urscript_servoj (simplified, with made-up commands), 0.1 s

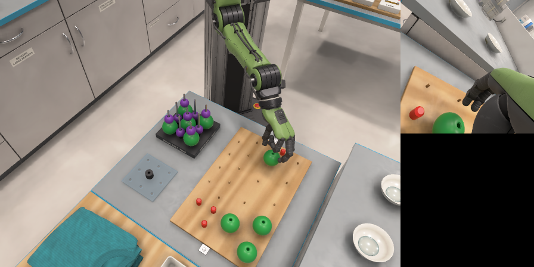R joints 17 1 76 -49 -20, 608 -184 66, 15 -23 -96, 96 26 8, 59, tips 15 10 124, 24 84 125, 6 84 125, -10 40 66. Torso joints 844. Base. Camera 1054 -571 843, -59 20 -79, 33 94 0
servoj([0.2990, 0.0259, 1.3309, -0.8620, -0.3445])
rq_move(99)
set_thumb([0.015, 0.010, 0.124])
set_index([0.024, 0.084, 0.125])
set_middle([0.006, 0.084, 0.125])
set_ring([-0.010, 0.040, 0.066])
set_torso([0.844])
set_base([0.000, 0.000, 0.0000])

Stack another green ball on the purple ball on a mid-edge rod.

servoj([0.2975, 0.0262, 1.2784, -0.7999, -0.3461])
rq_move(100)
set_index([0.024, 0.083, 0.125])
set_middle([0.006, 0.083, 0.125])
set_base([0.000, 0.000, 0.0003])
